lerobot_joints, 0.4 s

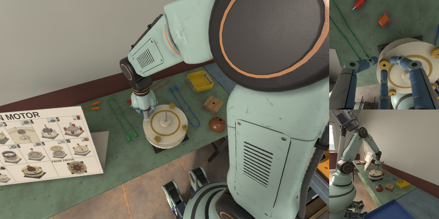R joints -16 9 114 -4 47 153, 385 109 108, -1 -1 -100, -70 -72 1, 32, tips 0 -24 147, 21 12 146, -21 12 146. Torso joints 163. Base. Head -25 55. Camera 46 180 623, 52 -24 -82, -42 -91 0
{"j1.pos": -15.6, "j2.pos": 8.9, "j3.pos": 113.7, "j4.pos": -4.3, "j5.pos": 47.2, "j6.pos": 152.5, "grip.pos": 23, "thumb_x.pos": 0.0, "thumb_y.pos": -24.4, "thumb_z.pos": 146.7, "index_x.pos": 21.0, "index_y.pos": 12.0, "index_z.pos": 146.5, "middle_x.pos": -20.6, "middle_y.pos": 11.8, "middle_z.pos": 146.3, "t1.pos": 163.5, "forward.pos": 0.0, "left.pos": 0.0, "turn_left.pos": 0.0, "pan.pos": -25.0, "tilt.pos": 54.9}

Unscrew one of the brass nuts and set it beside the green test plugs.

{"j1.pos": -15.5, "j2.pos": 8.9, "j3.pos": 113.6, "j4.pos": -3.9, "j5.pos": 47.3, "j6.pos": 154.1, "grip.pos": 17, "thumb_x.pos": 0.0, "thumb_y.pos": -19.4, "thumb_z.pos": 146.7, "index_x.pos": 17.0, "index_y.pos": 10.0, "index_z.pos": 146.5, "middle_x.pos": -16.6, "middle_y.pos": 9.8, "middle_z.pos": 146.2, "t1.pos": 163.5, "forward.pos": -0.1, "left.pos": 0.0, "turn_left.pos": 0.0, "pan.pos": -25.2, "tilt.pos": 54.9}
